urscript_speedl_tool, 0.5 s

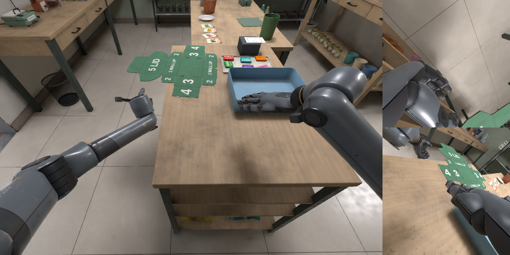R 223 406 373, -1 100 1, -50 -1 87, 28, tips 58 103 74, 33 143 97, 6 153 101, -22 144 97. L -230 535 676, -11 0 99, 9 -100 1, 37, tips 17 -20 124, 26 -74 125, 6 -74 124, -15 -75 121. Base. Head 0 49. Camera 1316, 0 75 66, 100 0 0

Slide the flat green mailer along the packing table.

speedl(in_tool([0.000, 0.000, 0.000, 0.00, 0.00, 0.00]), a=5) # right
rq_move(181) # right
set_thumb([0.000, 0.000, 0.000]) # right
set_index([0.000, 0.000, 0.000]) # right
set_middle([0.000, 0.000, 0.000]) # right
set_ring([0.000, 0.000, 0.000]) # right
speedl(in_tool([0.000, 0.000, 0.000, 0.00, 0.00, 0.00]), a=5) # left
rq_move(154) # left
set_thumb([0.000, 0.000, 0.000]) # left
set_index([0.000, 0.000, 0.000]) # left
set_middle([0.000, 0.000, 0.000]) # left
set_ring([0.000, 0.000, 0.000]) # left
set_base([0.139, 0.000, -0.005])
set_head([0.00, 0.00])
